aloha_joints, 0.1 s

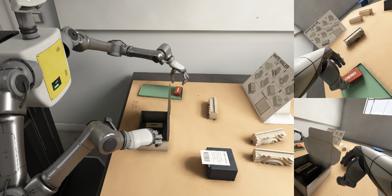R joints 8 43 -15 133 43 -60 40, 554 -205 172, 14 50 -85, 94 19 27, 43, tips 14 22 134, 25 80 136, 7 80 135, -11 81 131. L joints 31 57 -31 93 52 -58 20, 704 422 97, 0 0 -100, -98 19 0, 54, tips 13 -15 134, 25 -85 136, 7 -86 135, -12 -87 132. Torso joints 727. Base. Camera 617 -813 805, -8 82 -56, 100 9 -2
[0.549, 0.999, -0.545, 1.630, 0.912, -1.015, 0.354, 0.52, 0.013, -0.015, 0.134, 0.025, -0.085, 0.136, 0.007, -0.086, 0.135, -0.012, -0.087, 0.132, 0.144, 0.744, -0.255, 2.330, 0.745, -1.046, 0.695, 0.41, 0.014, 0.022, 0.134, 0.025, 0.080, 0.136, 0.007, 0.080, 0.135, -0.011, 0.081, 0.131, 0.727, 0.000, 0.000, 0.000]

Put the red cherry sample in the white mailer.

[0.542, 0.988, -0.550, 1.620, 0.897, -1.004, 0.356, 0.52, 0.013, -0.015, 0.134, 0.025, -0.086, 0.136, 0.007, -0.086, 0.135, -0.012, -0.087, 0.132, 0.144, 0.744, -0.255, 2.329, 0.745, -1.046, 0.696, 0.41, 0.014, 0.021, 0.134, 0.025, 0.081, 0.136, 0.007, 0.080, 0.136, -0.011, 0.080, 0.131, 0.727, 0.000, 0.000, 0.000]
